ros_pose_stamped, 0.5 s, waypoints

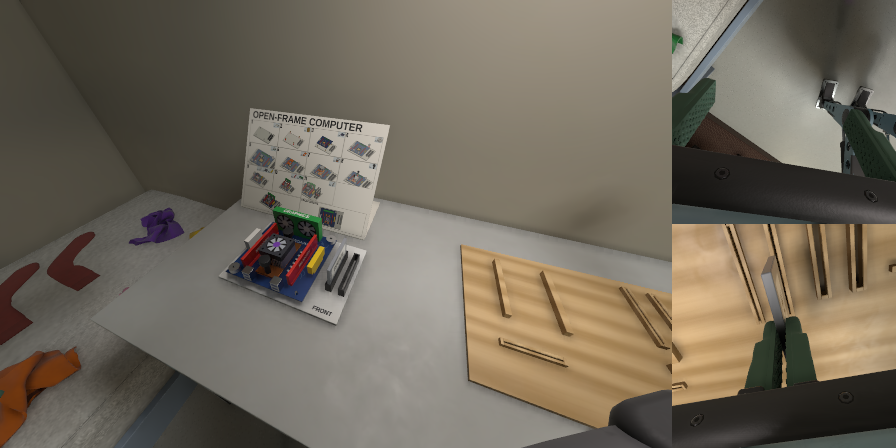R 287 -682 134, 0 0 -100, -51 -86 1, 6. L 358 460 103, -1 0 -100, 0 -100 0, 110. Base. Camera 220 -14 446, 74 -13 -66, -17 -99 0
right_pose: {position: {x: 0.2868, y: -0.6825, z: 0.1344}, orientation: {x: 0.965, y: -0.264, z: -0.001, w: 0.003}}
right_gripper: {position: 0.0057}
left_pose: {position: {x: 0.3578, y: 0.4601, z: 0.1025}, orientation: {x: 1.000, y: 0.000, z: -0.004, w: 0.001}}
left_gripper: {position: 0.1100}
base: {forward: 0.0000, left: 0.0000, turn_left: 0.000}

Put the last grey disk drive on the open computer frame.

right_pose: {position: {x: 0.3319, y: -0.4907, z: 0.1502}, orientation: {x: 0.963, y: -0.268, z: -0.002, w: -0.002}}
right_gripper: {position: 0.0000}
left_pose: {position: {x: 0.3579, y: 0.4602, z: 0.1024}, orientation: {x: 1.000, y: 0.000, z: -0.004, w: 0.002}}
base: {forward: 0.0001, left: 0.0001, turn_left: 0.000}
